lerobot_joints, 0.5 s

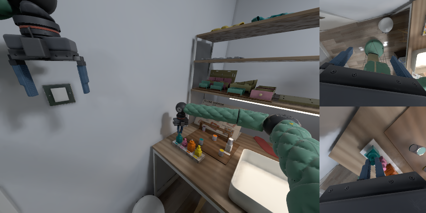R joints 89 57 -93 97 89 -87 47, 813 -385 126, 0 -1 -100, -12 -99 1, 14. L joints 130 48 -86 120 -49 104 -101, 498 153 563, 0 0 -100, 0 -100 0, 110. Torso joints 605. Base. Camera 152 -27 624, 90 -26 -35, -27 -96 0
{"right_j1.pos": 89.4, "right_j2.pos": 56.8, "right_j3.pos": -92.7, "right_j4.pos": 96.7, "right_j5.pos": 88.6, "right_j6.pos": -86.6, "right_j7.pos": 47.1, "right_grip.pos": 13, "left_j1.pos": 130.4, "left_j2.pos": 47.7, "left_j3.pos": -85.7, "left_j4.pos": 120.2, "left_j5.pos": -48.7, "left_j6.pos": 104.1, "left_j7.pos": -101.1, "left_grip.pos": 100, "t1.pos": 604.5, "forward.pos": 0.0, "left.pos": 0.0, "turn_left.pos": 0.0}

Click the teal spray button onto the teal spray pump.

{"right_j1.pos": 88.3, "right_j2.pos": 56.6, "right_j3.pos": -92.8, "right_j4.pos": 96.5, "right_j5.pos": 87.9, "right_j6.pos": -85.7, "right_j7.pos": 47.1, "right_grip.pos": 7, "left_j1.pos": 130.3, "left_j2.pos": 47.7, "left_j3.pos": -85.7, "left_j4.pos": 120.1, "left_j5.pos": -48.7, "left_j6.pos": 104.1, "left_j7.pos": -101.2, "left_grip.pos": 100, "t1.pos": 604.3, "forward.pos": 0.0, "left.pos": 0.0, "turn_left.pos": 0.0}
